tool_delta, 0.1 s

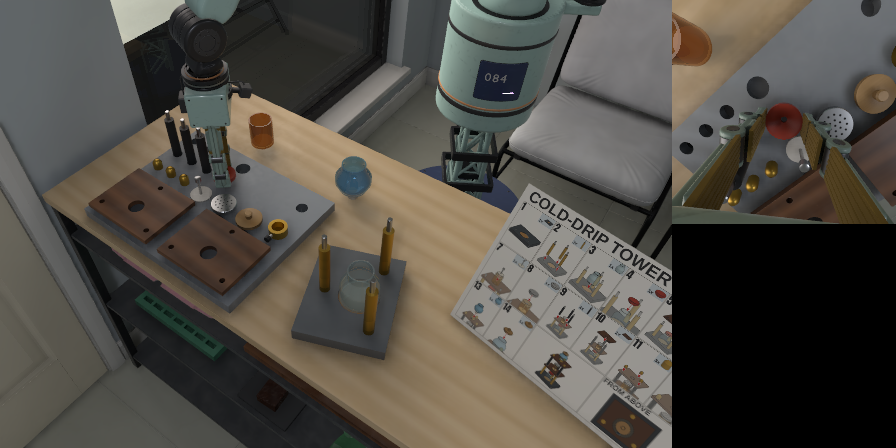R -251 884 969, 0 100 0, 10 0 -100, 52. Base. Camera 1774, 1 74 67, 100 -1 0

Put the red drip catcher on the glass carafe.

R515521460500500500489 B500500500
